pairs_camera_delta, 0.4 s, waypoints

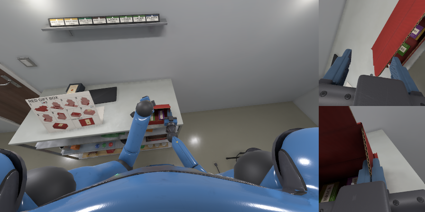R 80 46 868, -4 -74 68, 100 -1 5, 6. L -70 -14 701, -2 -12 99, 36 93 12, 76. Base. Head -4 56. Camera 851, 0 -56 -83

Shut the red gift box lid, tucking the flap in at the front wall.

R: position x=+0 y=+0 z=+0 rotation rx=+0.3 ry=+0.1 rz=+0.1 grip=-6 | L: position x=+13 y=-19 z=+25 rotation rx=-9.7 ry=-2.4 rz=+16.2 | base forward=+0 left=+0 turn_left=+0.0
